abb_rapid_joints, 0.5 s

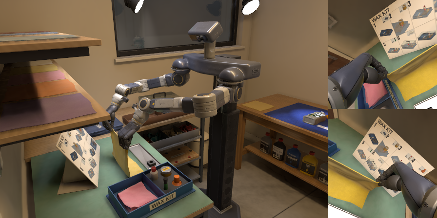R joints 53 75 -82 91 58 -64 41, 582 -222 999, -1 14 -99, 100 0 0, 0, tips 16 44 125, 27 48 125, 5 49 126, -10 43 56, -22 41 51. L joints 20 94 -101 83 61 -59 72, 588 20 998, -1 -9 -100, -100 6 0, 0, tips 15 -41 125, 22 -48 125, 7 -47 126, -10 -43 56, -22 -42 51. Torso joints 617. Base. Camera 955 988 1576, -49 -80 -35, -85 53 -3
T_ROB_R: MoveAbsJ [53.4,74.7,-81.8,91.2,58.1,-64.3,40.7], vmax, fine, tool0;
T_ROB_R: g_MoveTo 0.0;
T_ROB_R: Set_thumb [15.6,44.2,125.3];
T_ROB_R: Set_index [27.0,48.4,125.1];
T_ROB_R: Set_middle [4.9,49.0,125.7];
T_ROB_R: Set_ring [-10.4,42.8,55.9];
T_ROB_R: Set_little [-21.9,41.5,51.1];
T_ROB_L: MoveAbsJ [20.3,93.6,-100.7,83.3,61.3,-59.3,72.5], vmax, fine, tool0;
T_ROB_L: g_MoveTo 0.0;
T_ROB_L: Set_thumb [14.5,-41.2,124.5];
T_ROB_L: Set_index [22.5,-47.8,124.9];
T_ROB_L: Set_middle [7.3,-47.3,125.9];
T_ROB_L: Set_ring [-10.1,-42.7,55.7];
T_ROB_L: Set_little [-22.0,-42.0,50.9];
Set_torso [617.2];
Set_base [0.0,0.0,0.0];

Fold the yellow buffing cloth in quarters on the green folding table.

T_ROB_R: MoveAbsJ [48.9,73.2,-83.6,82.0,57.5,-58.8,37.9], vmax, fine, tool0;
T_ROB_R: Set_thumb [18.3,74.2,112.4];
T_ROB_R: Set_index [19.1,35.0,119.3];
T_ROB_R: Set_middle [5.0,36.2,118.1];
T_ROB_R: Set_ring [-10.2,42.5,55.9];
T_ROB_R: Set_little [-21.2,40.7,51.4];
T_ROB_L: MoveAbsJ [16.9,89.9,-102.9,73.8,60.9,-54.3,68.4], vmax, fine, tool0;
T_ROB_L: Set_thumb [17.9,-65.7,113.7];
T_ROB_L: Set_index [19.8,-37.3,120.7];
T_ROB_L: Set_middle [4.6,-35.8,119.1];
T_ROB_L: Set_ring [-10.6,-42.2,56.0];
T_ROB_L: Set_little [-21.4,-41.2,51.2];
Set_torso [615.2];
Set_base [0.0,0.1,0.0];
